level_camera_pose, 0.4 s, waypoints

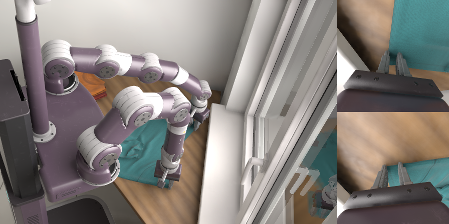R 179 1589 970, 0 100 0, -99 0 15, 30. L 299 1588 1270, 1 100 0, -79 1 61, 21. Base. Camera 1604, 9 76 64, 99 -12 0
R545897493500600500401500515030 L575897567501600500421501561021 B500500500

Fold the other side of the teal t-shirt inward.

R545898493 L575898567
